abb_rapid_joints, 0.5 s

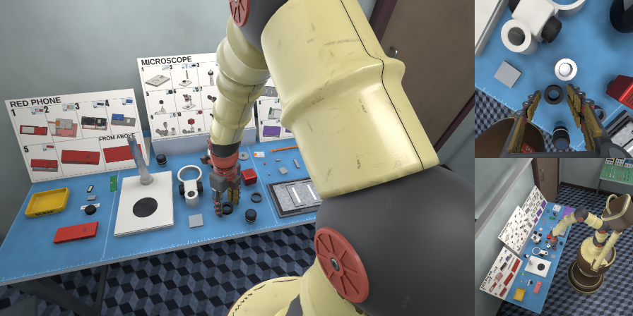R joints -15 7 41 106 0 27 148, 460 114 24, 0 0 -100, 72 -69 0, 60. Torso joints 181. Base. Camera -13 137 695, 72 -9 -69, -11 -99 1
MoveAbsJ [-14.8,6.6,41.0,105.8,0.0,26.6,148.4], vmax, fine, tool0;
g_MoveTo 59.6;
Set_torso [181.0];
Set_base [0.0,0.0,0.0];

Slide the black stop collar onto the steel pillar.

MoveAbsJ [-14.8,6.5,41.1,105.9,0.2,26.2,148.2], vmax, fine, tool0;
g_MoveTo 34.3;
Set_base [-0.1,0.1,0.0];
